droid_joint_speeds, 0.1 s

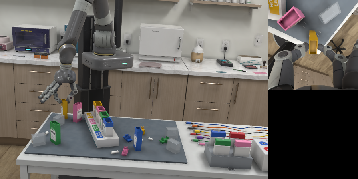R joints 38 27 -23 136 23 20 5, 245 -328 113, 0 -6 -100, -8 -100 6, 20, tips 0 -23 176, 30 121 161, 0 21 179, -30 121 161. Torso joints 891. Base. Camera 1775 -869 697, -80 52 -30, 53 85 6

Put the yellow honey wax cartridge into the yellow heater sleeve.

[0.00, 0.00, 0.00, 0.00, 0.00, 0.00, 0.00, 0.98, 0.000, 0.114, -0.070, 0.000, -0.040, 0.030, 0.000, -0.163, -0.120, 0.000, -0.040, 0.030, 0.000, 0.000, 0.000, 0.00]
